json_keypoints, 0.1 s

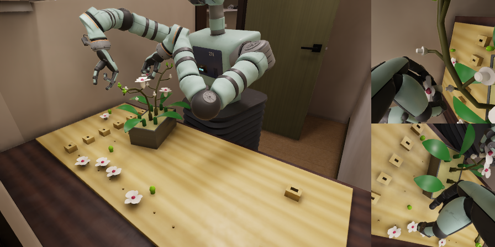R 576 -48 246, 62 19 -76, -78 19 -59, 17, tips 13 19 105, 12 61 105, 6 36 62. L 410 -36 235, 58 7 -81, -14 99 -2, 4, tips 15 -26 90, 16 -47 91, 5 -38 54. Base. Camera 759 692 474, -52 -70 -49, -80 61 -3
{"right": {"points": [501.3, -71.3, 337.5, 590.3, -51.9, 257.1, 561.0, -44.8, 235.1], "thumb": [13.1, 18.6, 104.6], "index": [12.4, 61.0, 105.0], "middle": [5.7, 36.1, 62.1]}, "left": {"points": [340.3, -44.5, 332.1, 408.7, -24.2, 234.9, 412.2, -47.8, 235.3], "thumb": [15.3, -25.9, 90.2], "index": [16.2, -47.2, 91.2], "middle": [5.3, -37.7, 54.4]}, "base": [0.0, 0.0, 0.000]}

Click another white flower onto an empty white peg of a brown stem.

{"right": {"points": [501.2, -71.4, 337.6, 590.3, -52.1, 257.3, 560.7, -44.9, 235.1], "thumb": [13.3, 18.5, 104.6], "index": [12.4, 60.9, 105.0], "middle": [5.7, 36.1, 62.3]}, "left": {"points": [339.3, -43.2, 328.8, 408.4, -25.5, 231.8, 411.3, -45.3, 232.3], "thumb": [15.5, -28.1, 89.1], "index": [16.7, -43.4, 89.0], "middle": [5.3, -37.8, 54.4]}, "base": [0.0, 0.1, 0.000]}
